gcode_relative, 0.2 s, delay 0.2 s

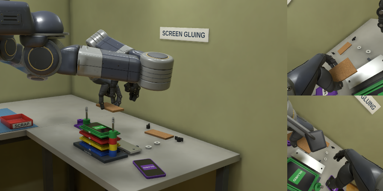R 426 -89 221, 0 1 -100, 100 1 0, 70, tips 15 4 125, 24 89 126, 7 89 125, -10 41 66, -21 40 59. L 481 87 155, 1 0 -100, -100 -1 -1, 52, tips 15 -12 125, 24 -79 125, 6 -79 125, -10 -42 58, -21 -41 52. Base. Camera -307 -1133 500, 61 77 -20, 79 -62 2

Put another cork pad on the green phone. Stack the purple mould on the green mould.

T1 G91 G1 X20.8 Y-5.2 Z6.1 A0.0 B0.0 C0.0 S70.4
T2 G91 G1 X-18.1 Y-34.0 Z-7.8 A0.0 B0.0 C0.0 S36.8
